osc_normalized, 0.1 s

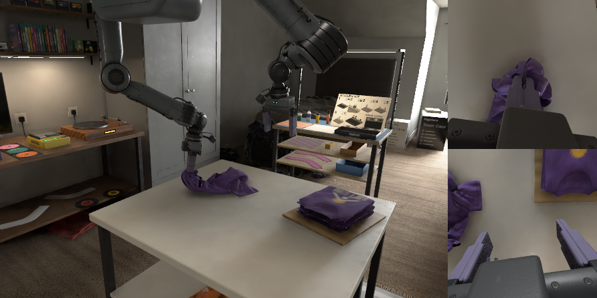R 332 -281 322, 13 -2 -99, -9 -100 0, 94. L 249 80 116, -13 7 -99, 54 84 -2, 4. Base. Camera -669 -774 577, 77 57 -29, 60 -80 1

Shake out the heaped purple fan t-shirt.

[0.000, 0.000, 0.000, 0.000, 0.000, 0.000, -1.00, -0.079, 0.029, -0.050, 0.018, 0.030, -0.003, 1.00, 0.000, 0.000, 0.000]
